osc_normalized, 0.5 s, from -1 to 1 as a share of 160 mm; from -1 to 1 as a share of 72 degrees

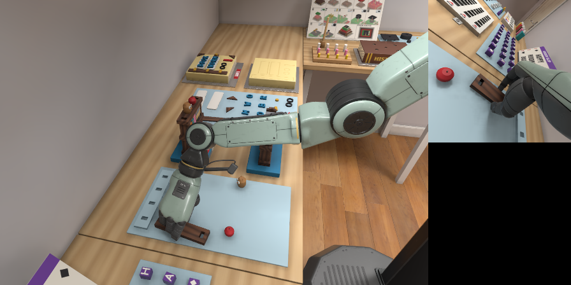R 731 83 26, 17 -4 -98, 30 96 2, 20, tips 20 29 148, 20 83 150, 8 52 87, -13 49 77. Camera 582 487 690, 9 -75 -66, -100 -9 -3

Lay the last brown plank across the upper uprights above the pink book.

[-0.051, -0.070, 0.252, -0.001, 0.000, -0.039, 0.91, 0.002, 0.014, 0.001, 0.005, -0.017, 0.000, 0.001, 0.001, -0.040, 0.000, 0.007, -0.030]
